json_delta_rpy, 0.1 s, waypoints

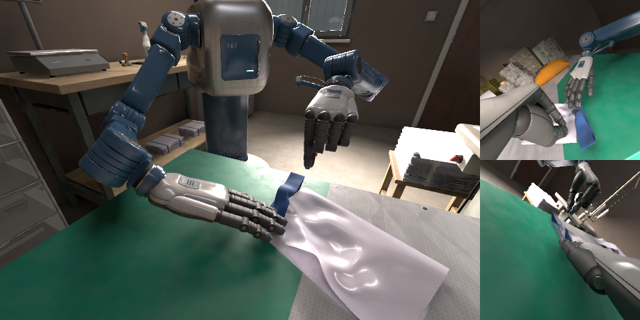R 843 -279 659, 19 15 -97, 19 96 18, 42, tips 79 147 106, 38 204 138, 6 218 145, -25 206 139, -57 174 121. L 785 -20 792, 22 -22 -95, -68 66 -31, 0, tips 21 -57 177, 23 -75 179, 9 -62 97, -14 -58 86, -31 -57 78. Camera 1183 -333 1062, -83 27 -49, 31 95 0

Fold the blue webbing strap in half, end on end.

{"right": {"position": {"x": 0.1, "y": 0.2, "z": -2.0}, "rotation": {"roll": -1.5, "pitch": 0.7, "yaw": 0.0}, "grip": 0.29, "thumb": {"thumb_x": 0.3, "thumb_y": -0.2, "thumb_z": -0.1}, "index": {"index_x": 1.0, "index_y": -5.0, "index_z": 4.0}, "middle": {"middle_x": -0.4, "middle_y": -3.8, "middle_z": 3.6}, "ring": {"ring_x": 0.0, "ring_y": -0.3, "ring_z": 0.4}, "little": {"little_x": -0.1, "little_y": 1.0, "little_z": 0.0}}, "left": {"position": {"x": 0.8, "y": 0.8, "z": -1.3}, "rotation": {"roll": -0.1, "pitch": -0.1, "yaw": 0.1}, "thumb": {"thumb_x": 0.0, "thumb_y": -3.0, "thumb_z": -1.8}, "index": {"index_x": 0.5, "index_y": 3.2, "index_z": -1.0}, "middle": {"middle_x": 0.0, "middle_y": 0.0, "middle_z": -0.1}, "ring": {"ring_x": -0.5, "ring_y": 0.3, "ring_z": -0.5}, "little": {"little_x": 0.6, "little_y": 0.1, "little_z": -0.1}}}
